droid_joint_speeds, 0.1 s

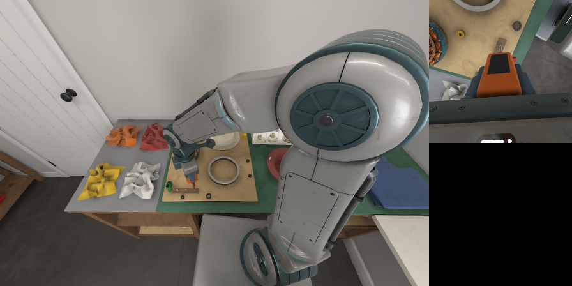R joints -20 9 34 128 -8 45 119, 284 282 182, 0 0 -100, -86 -51 0, 42. Torso joints 530. Base. Camera 0 159 717, 64 7 -77, 10 -99 0

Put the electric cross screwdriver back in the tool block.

[0.00, -0.03, 0.01, 0.00, 0.03, 0.03, -0.01, 0.71, 0.000, 0.000, 0.000, 0.00]
